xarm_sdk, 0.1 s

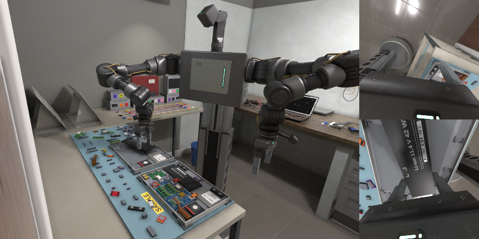R 338 -270 67, 2 -1 -100, -100 7 -2, 69. L 398 338 159, 0 0 -100, 97 -26 0, 110. Base. Camera 1182 363 570, -85 -42 -32, -46 89 5
right.set_servo_cartesian([338.4, -270.5, 67.4, -179.0, -0.6, -93.9])
right.set_gripper_position(536)
left.set_servo_cartesian([397.6, 338.0, 159.3, 179.8, 0.1, 75.0])
left.set_gripper_position(850)
base.move(0.0, 0.0, 0.0)

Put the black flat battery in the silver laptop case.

right.set_servo_cartesian([315.4, -278.7, 65.7, -179.8, -0.1, -109.4])
right.set_gripper_position(472)
left.set_servo_cartesian([397.5, 338.1, 159.2, 179.8, 0.1, 75.0])
